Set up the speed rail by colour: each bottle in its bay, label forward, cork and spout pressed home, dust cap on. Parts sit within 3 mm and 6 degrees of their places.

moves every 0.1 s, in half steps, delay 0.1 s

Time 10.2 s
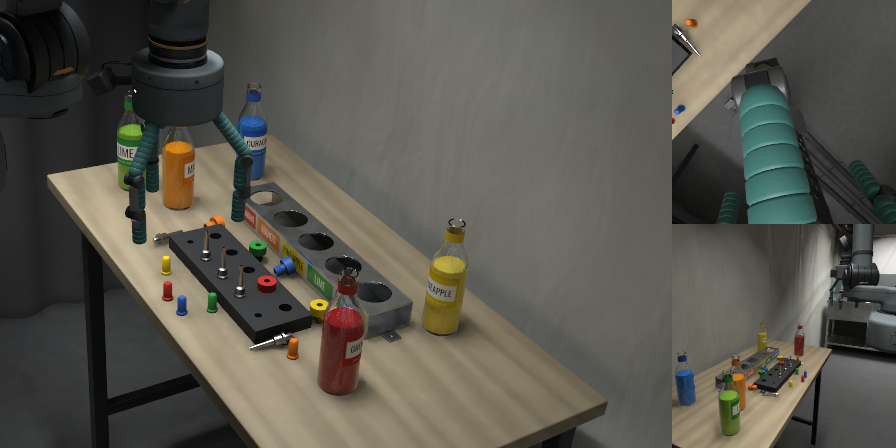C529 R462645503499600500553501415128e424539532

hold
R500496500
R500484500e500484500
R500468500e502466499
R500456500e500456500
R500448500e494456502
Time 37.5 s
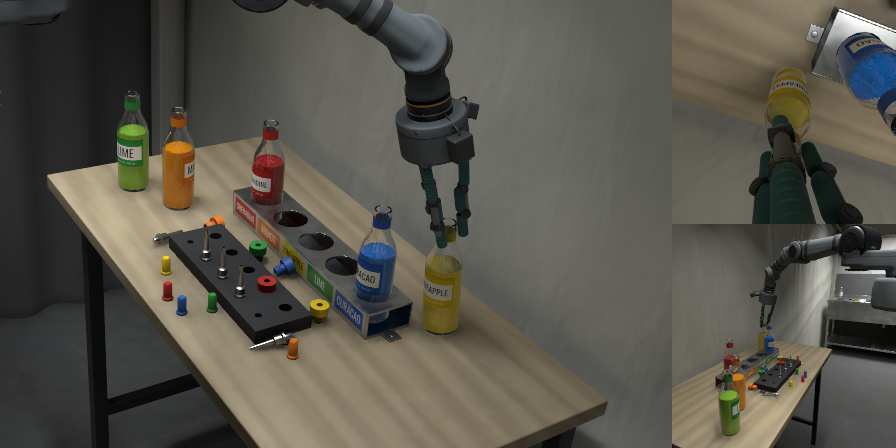C529 R553677564523597504403524496031e481584557

R480502498498500507500
R482502497498500507500
R489500499499500504500
hold
R499500498
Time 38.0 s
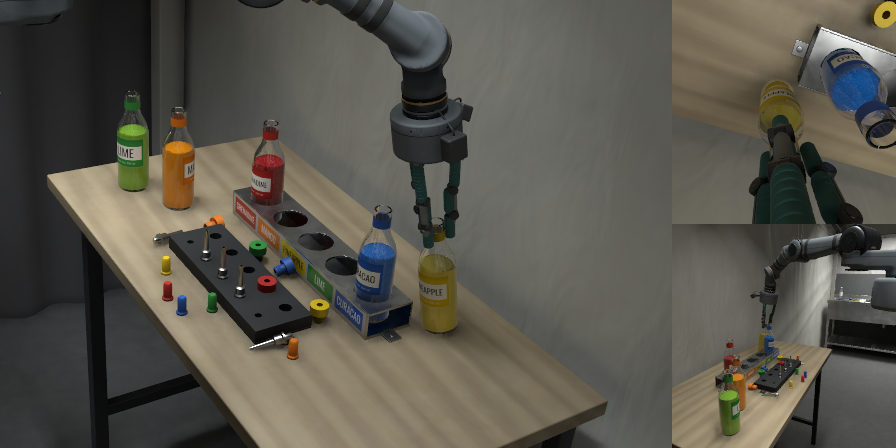C529 R549677564519598503402519496031e481582557

R499500498500500500485
hold
hold
hold
hold
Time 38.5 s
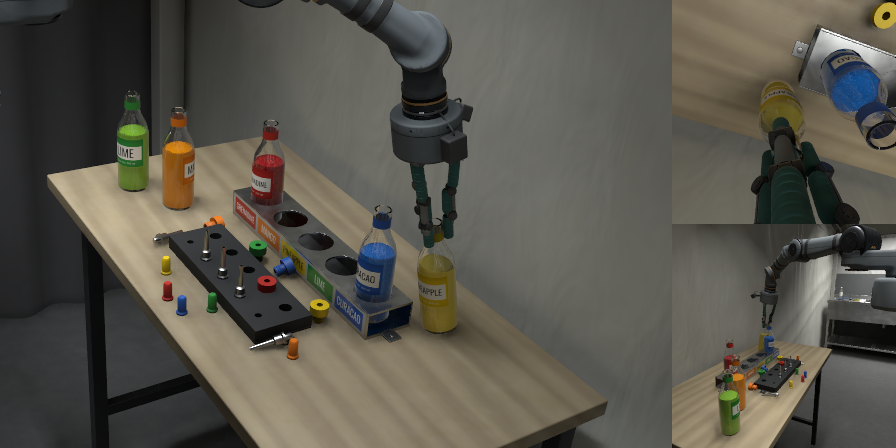C529 R549677563519598503402519496026e481582557

hold
hold
hold
hold
hold
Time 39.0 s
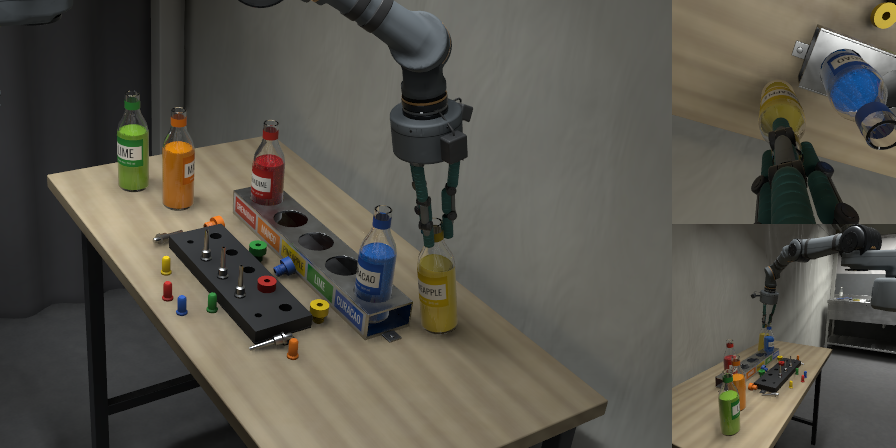C529 R549677563519598503402519496025e481582557

R494486506
R488468514
R487452540500502500500
R485442567499504503500
R488446588499504504500
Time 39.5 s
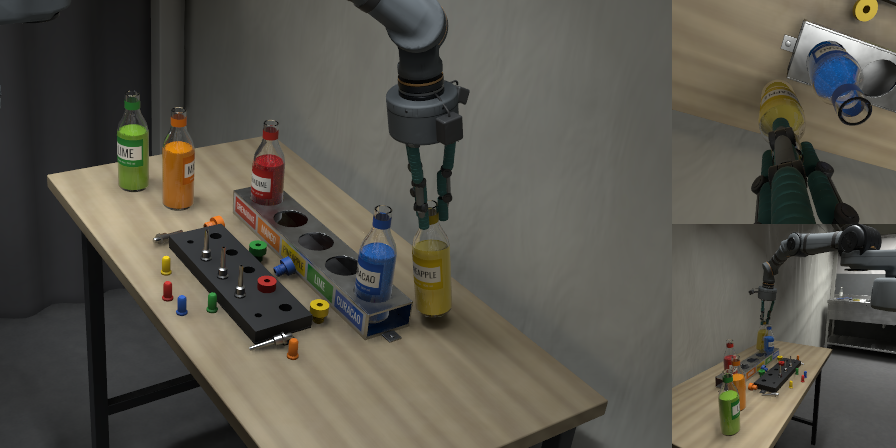C529 R546669571517599502401517497025e479576563

R492452597499506504500
R485458595502508506500
R476454591502508506500
R457450578502508506500
R439450565502508506500
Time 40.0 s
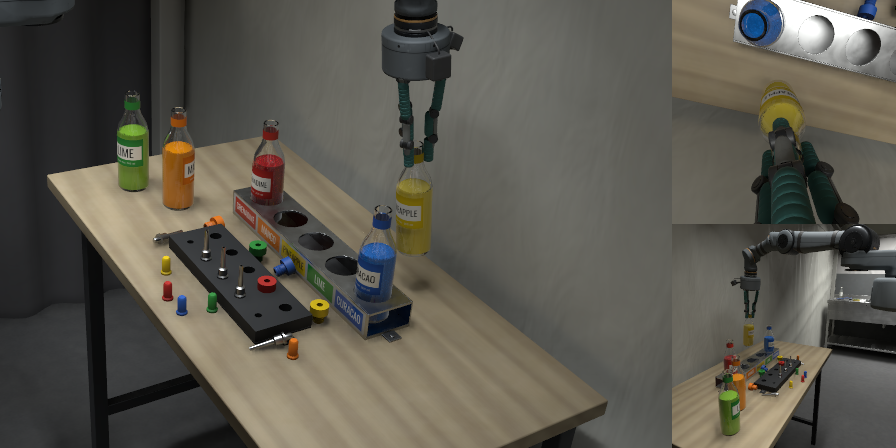C529 R539657596510599501401510504025e476574576

R419452542500508506500
R405458525498508507500
R399474511499508509500
R401494506499508509500
R421532502499508509500
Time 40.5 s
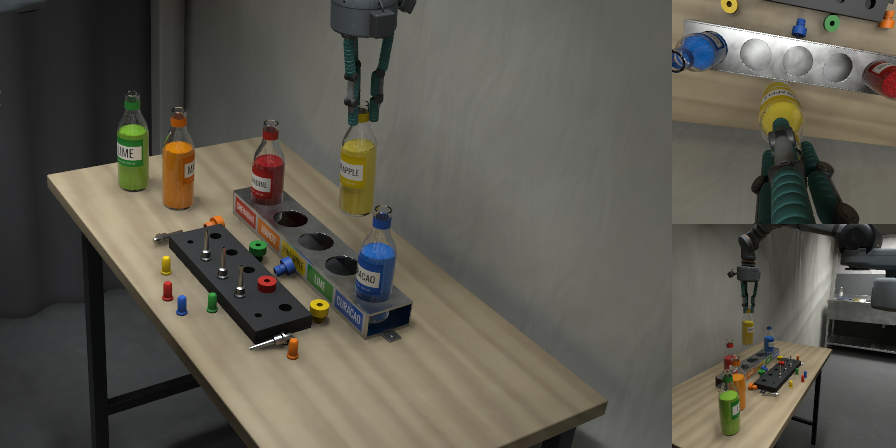C529 R514649603505600501401505512025e460551585

R446562502499506509500e488522516
R473562500499504509500
R492542500499504504500
R499520498
hold
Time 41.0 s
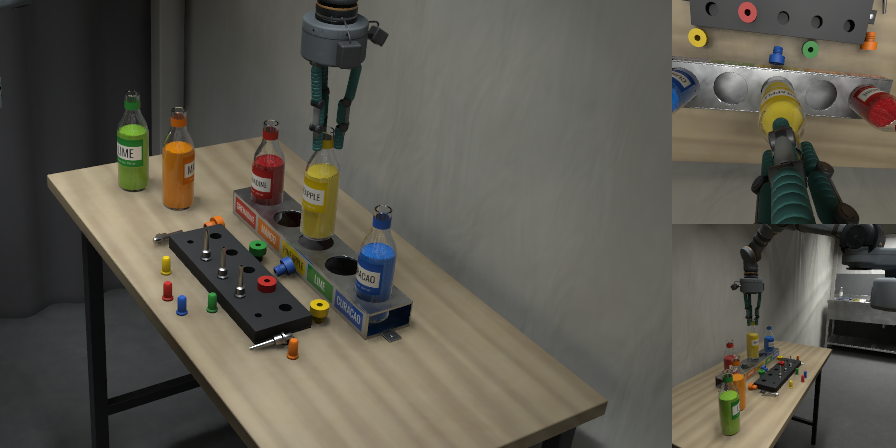C529 R507663604500600500401500517025e460558587

hold
hold
hold
R497504499502500499500
R497510497501500497500
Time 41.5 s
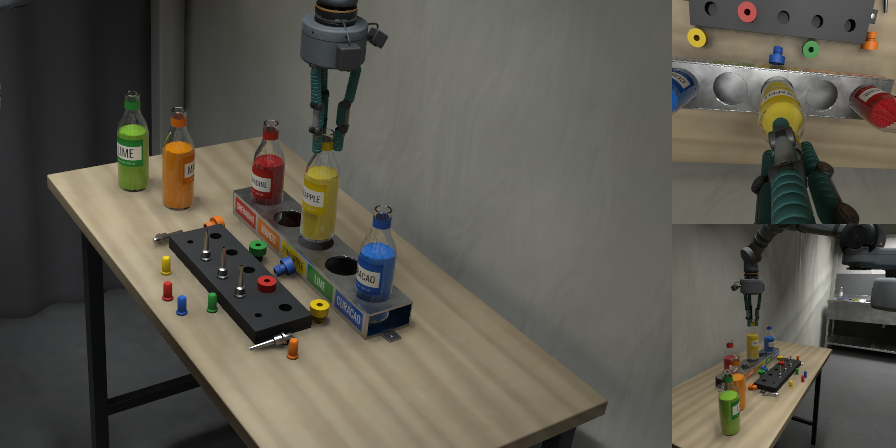C529 R507663604500600500401500516025e460558587

R497516497
R498518501500500500500
R501522502
R500524500
R498524501
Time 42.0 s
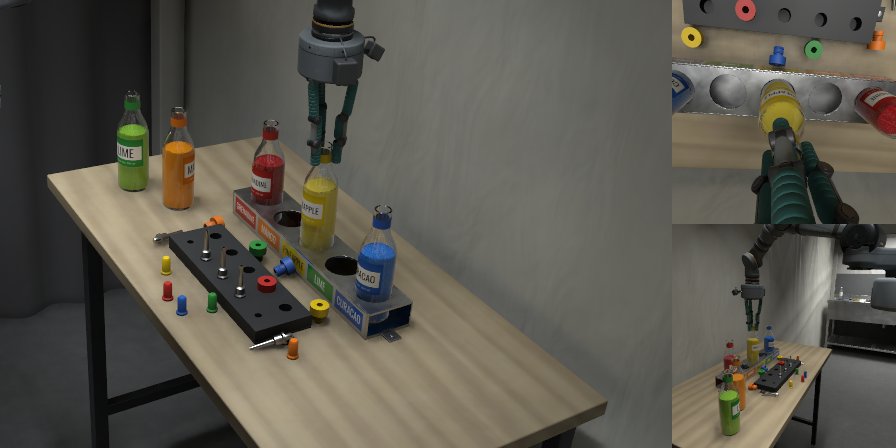C529 R507670603501600501401501517025e461561587

R498522501
R496520501
R500516500
R499512498
R500508500
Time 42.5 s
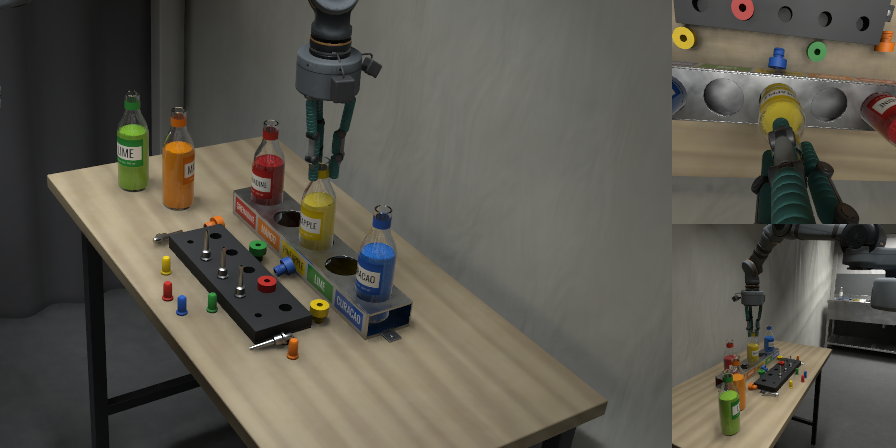C529 R506676603501600500401501516025e462566588

R500504500
R498502501
hold
hold
hold
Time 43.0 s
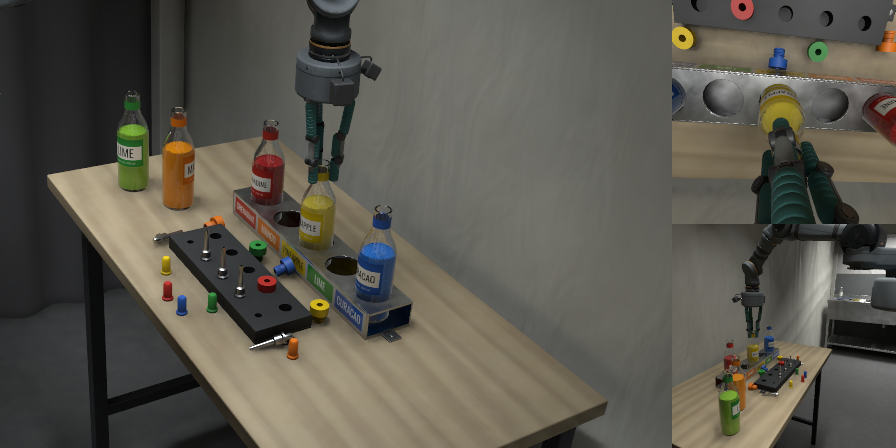C529 R506676603501600500401501516025e462566588

R500498500
hold
hold
hold
R500496500
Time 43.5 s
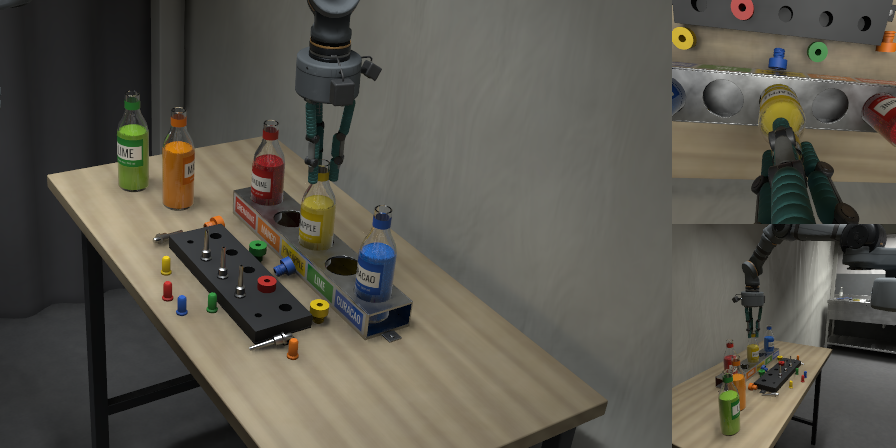C529 R506676603501600500401501516025e462566588

hold
hold
hold
R500496500500500500520
R500500500
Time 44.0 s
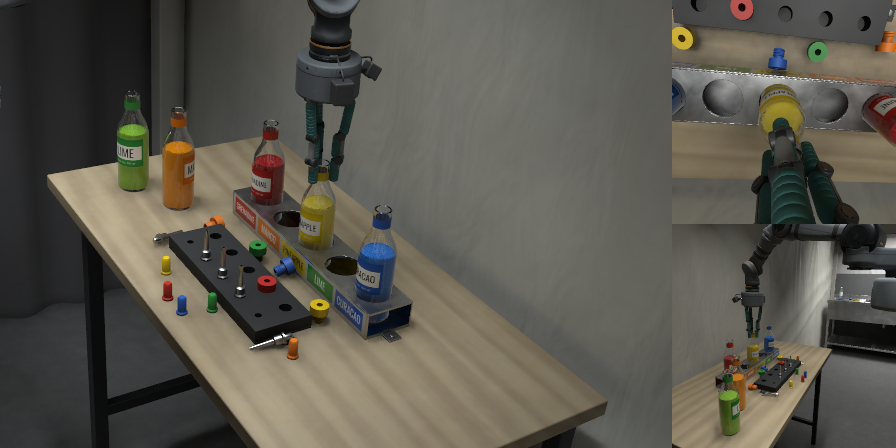C529 R506676604501600501401501516027e462566588

hold
hold
hold
hold
hold
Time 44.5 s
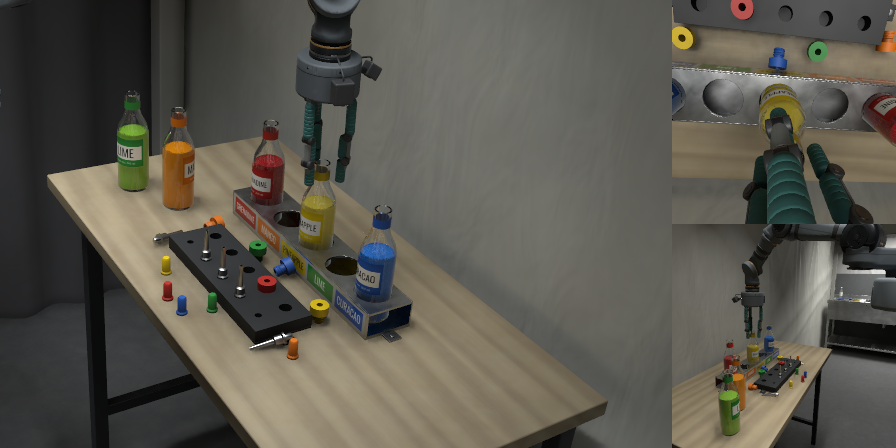C529 R506676604501600500401501516045e462566588

R500490500
R500476500
R494452502
R488428508500496500500
R471418522500492500500
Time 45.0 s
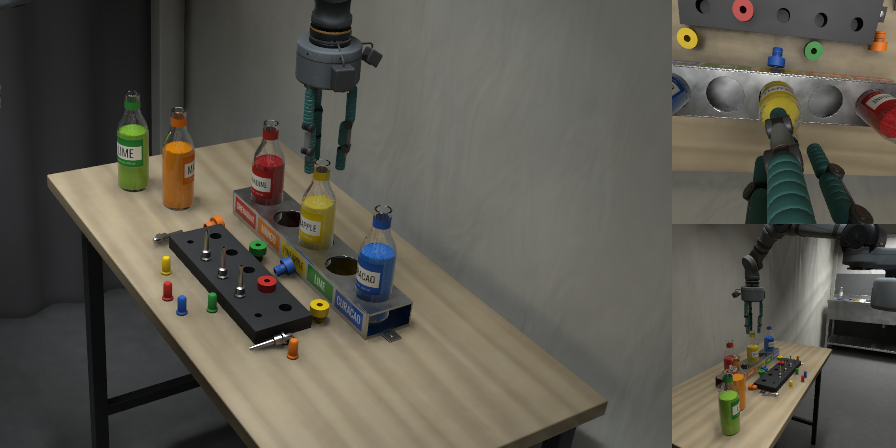C529 R505666604501600501401501515045e459558588

R452424534500488500500
R435440546498482501500
R424458553499478503500
R419474557499476503500
R418484559499476503500
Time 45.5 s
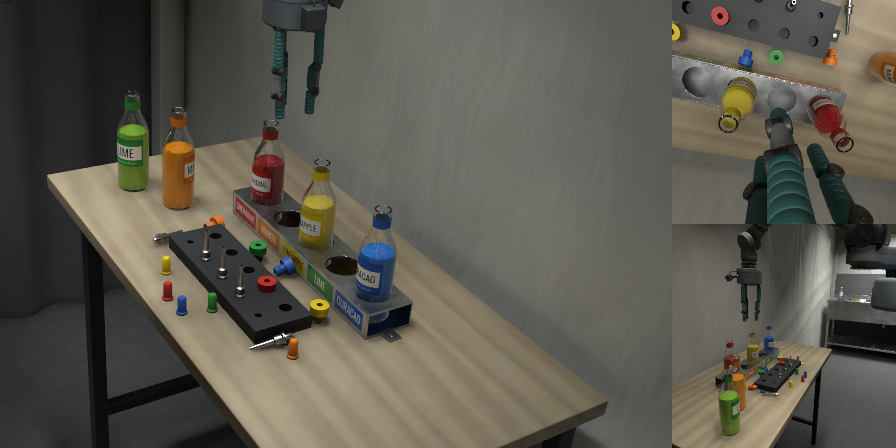C529 R487651617501600501400501498045e443543595

R417492562499476503500
R416500560499476503500
R416508560500476500500
R416516560500478500500
R418522559501478502500
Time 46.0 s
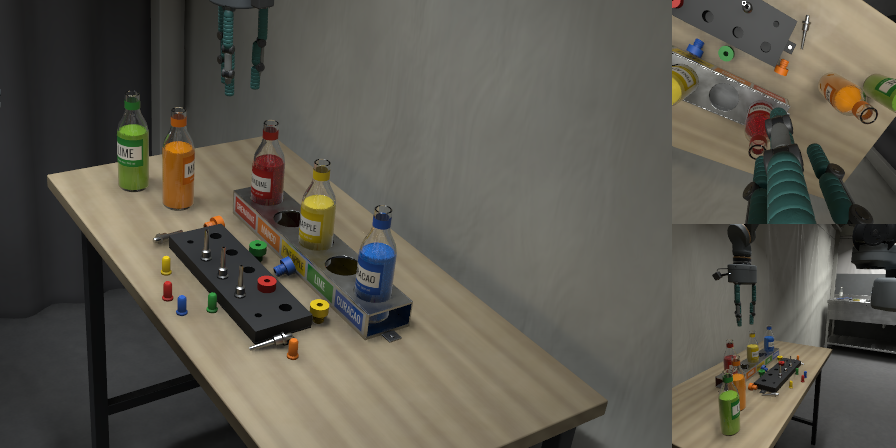C529 R464652633501600500403501475045e428540606

R418528559501476502500
R423536555498476501500
R430538551500480500500
R445538540500484500500
R467534523500490500500
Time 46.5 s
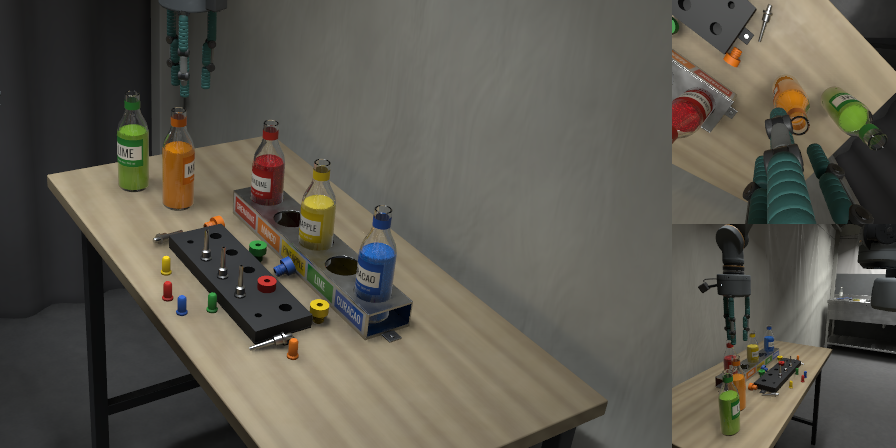C529 R444661647500600499410500456045e417545617

R487524510503494501500
hold
hold
R500498500500500500500
hold
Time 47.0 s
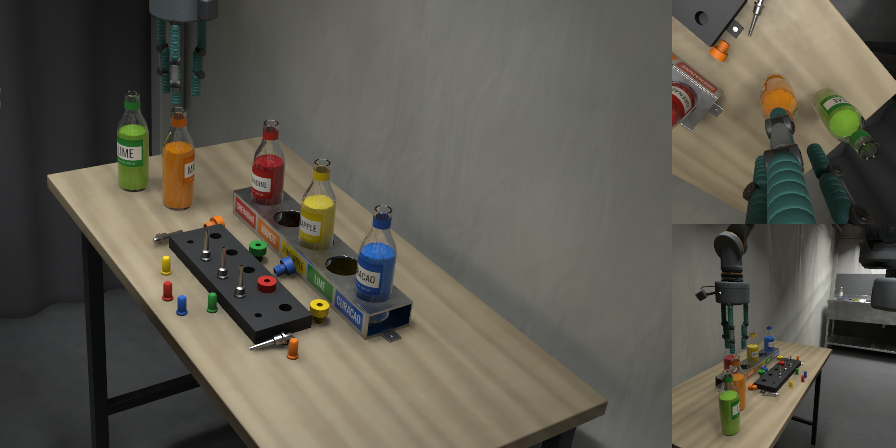C529 R442664649500600500411500454045e417546619

R500500500
R499512498
R501526497
R499540498
R500548500
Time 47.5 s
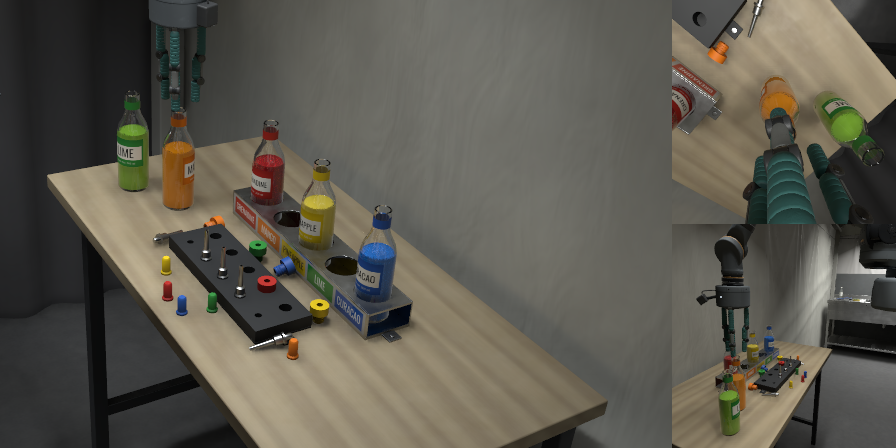C529 R442670648500600500411500454045e419550620

R500544500
R500532500
R500520500
R500510500
hold
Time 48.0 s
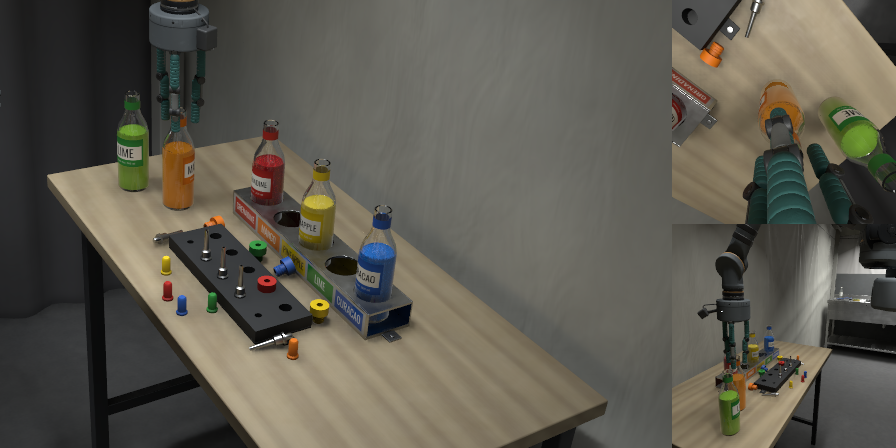C529 R442678648500600500411500454045e420556622

hold
R500500500500500500470
hold
hold
hold
hold
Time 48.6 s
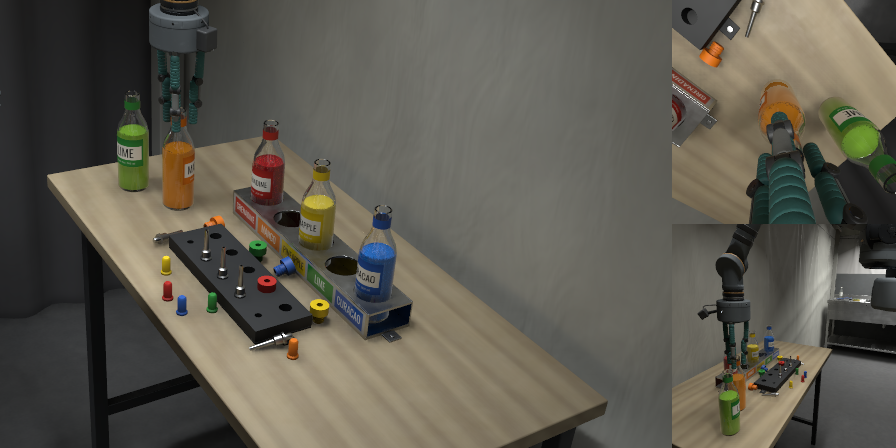C529 R442678648500600500411500454029e420556622

hold
hold
hold
hold
hold
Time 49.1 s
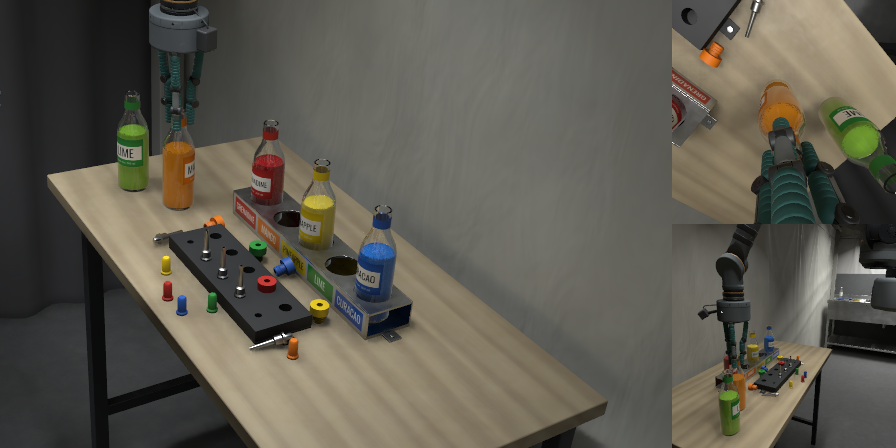C529 R442678648500600500411500454025e420556622

R502484499
R503470497
R508464493500494500500
R511464488500488500500
R516468485500478500500
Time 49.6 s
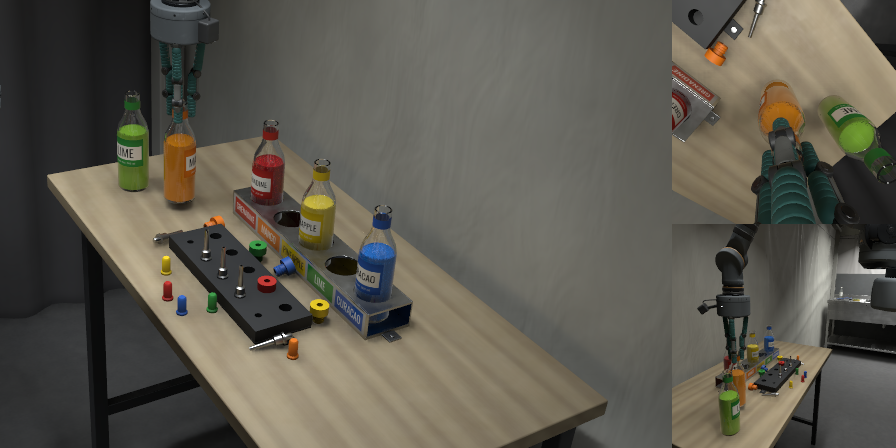C529 R443672647500600500413500451025e420551620

R521476481500470500500
R522480476500460500500
R524484476500450500500
R524484478499442498500
R524488476499436498500
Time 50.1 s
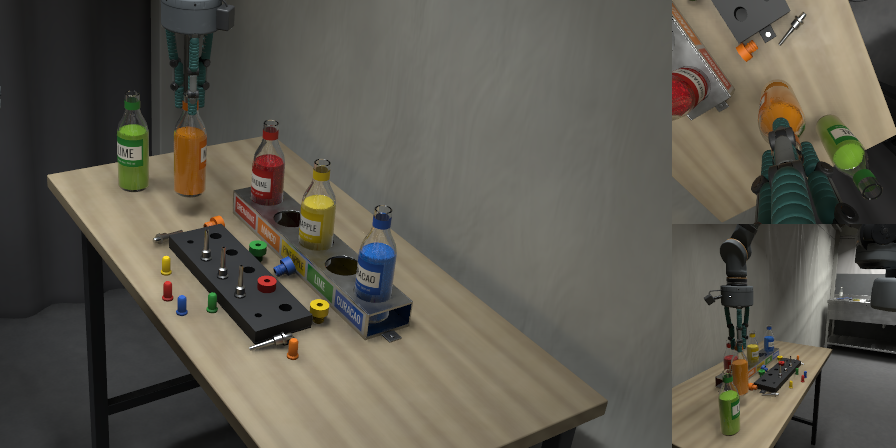C529 R449667642500600500437500422025e425546615

R526488475500434500500
R526490475499434503500
R526492475500434500500
R526492475499434498500
R523492474499434498500
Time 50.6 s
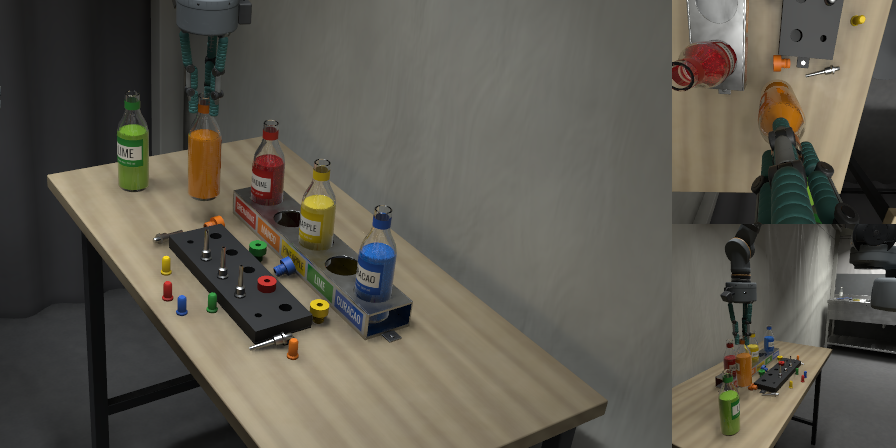C529 R456665635500600500496500400025e431543610

R523494474500432500500
R526494475500432500500
R530494474498432501500e520500483
R526494475498434501500
R524494478499434498500
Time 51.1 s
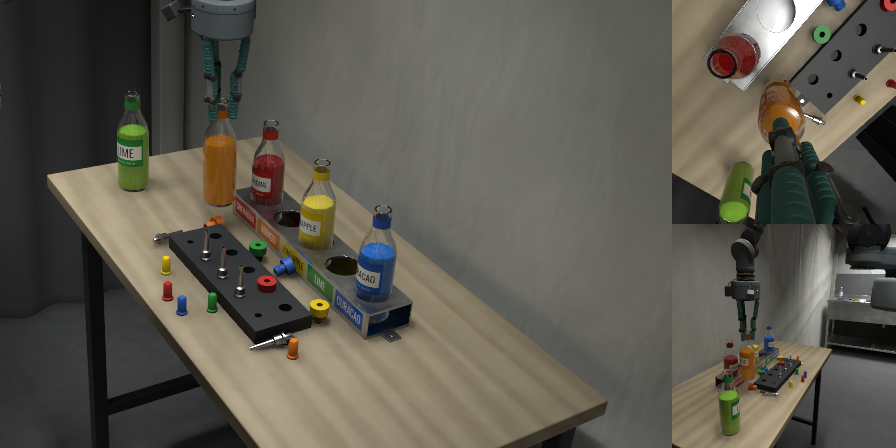C529 R464664628499600500557500418025e438543605

R526494477501432497500
R530494476500432500500
R531494480498432501500
R530496482500432500500
R531496484502434499500
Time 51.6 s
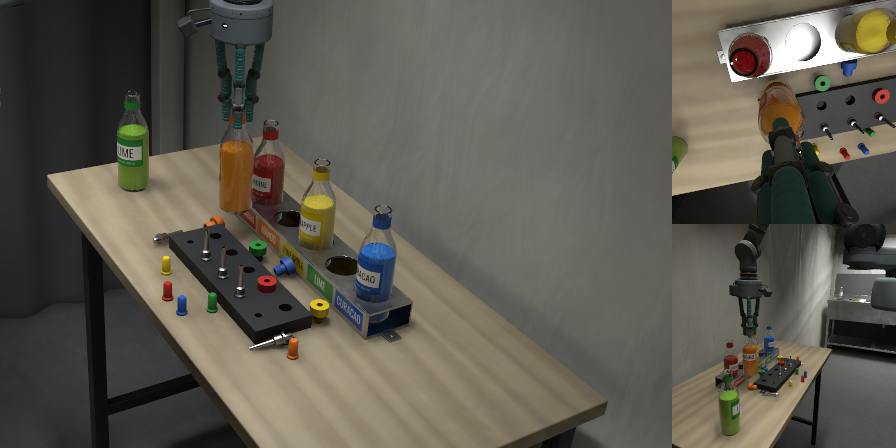C529 R472663622500600500595500470025e444542600

R531494484499434498500
R533494485499434498500
R534494489499432498500
R535496491500434500500
R534496496500436500500
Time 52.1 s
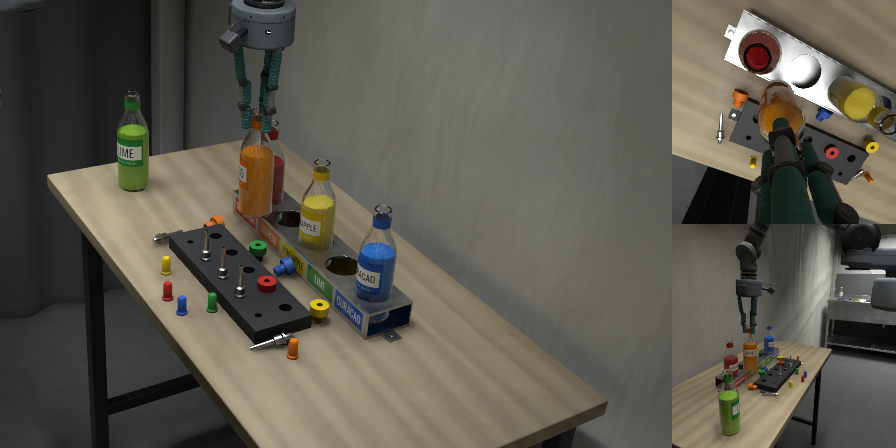C529 R481662619500600500594500533025e451544596

R535496498501442497500
R534496502501450497500
R533496506499460498500
R535496510499468498500
R531496513501478497500
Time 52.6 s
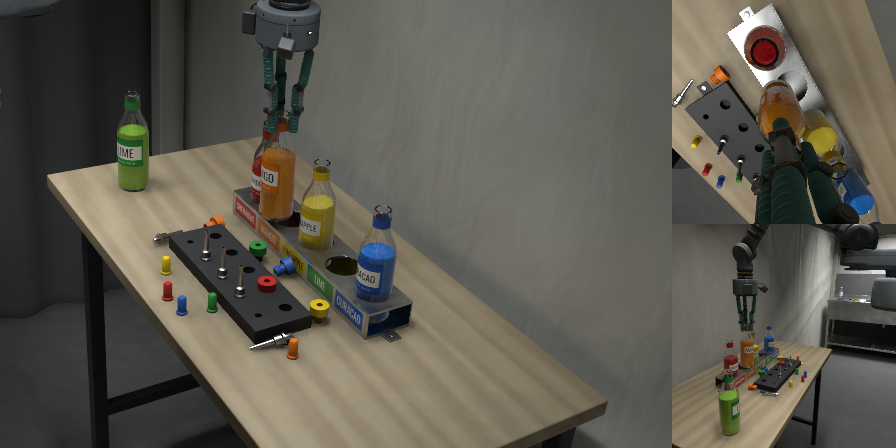C529 R491662619500600499568500573025e457548594

R527496513502488499500
R515496508502496499500
hold
hold
hold
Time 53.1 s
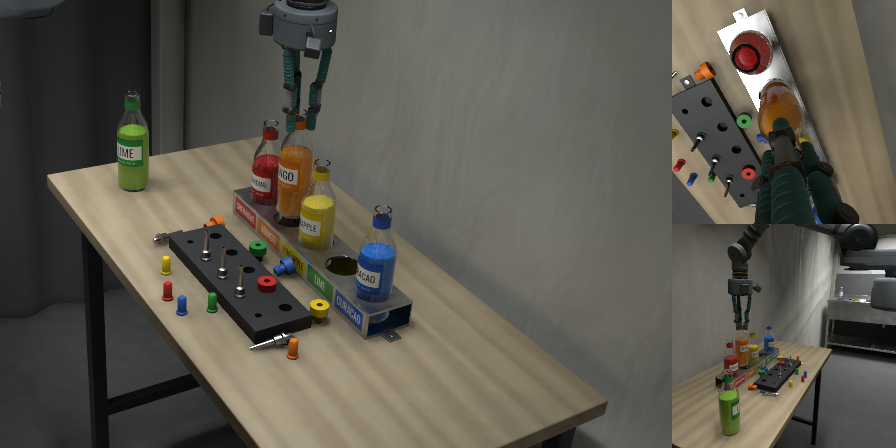C529 R495662621500600500562499579025e458551594

R497504499498500501500
R495510497497500499500
R496516499497500499500
R497518499
R499522498
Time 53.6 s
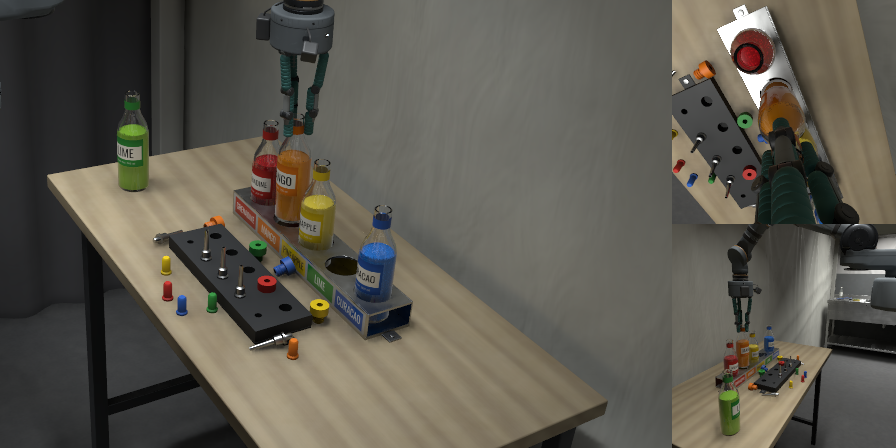C529 R494666621501600499562501579025e459553596

R500524500
R500524500
R498522501
R498520501
R498516501
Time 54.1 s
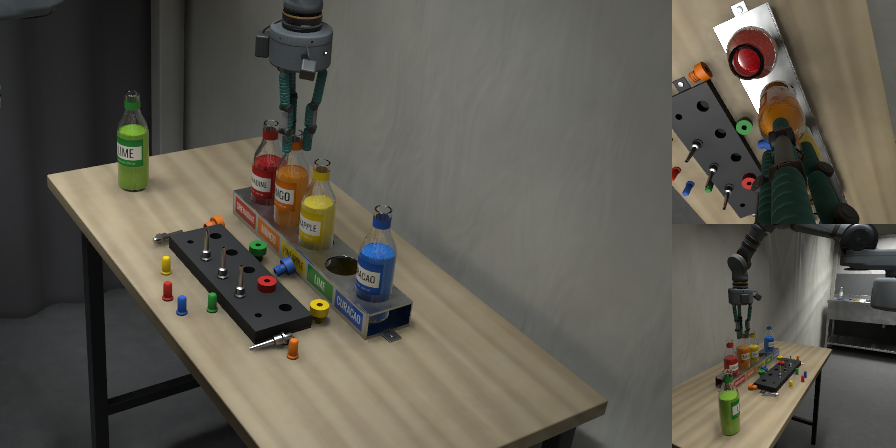C529 R495673621501600499562501579025e460558597

R500512500
R499508498
R499504498
R499502498
hold
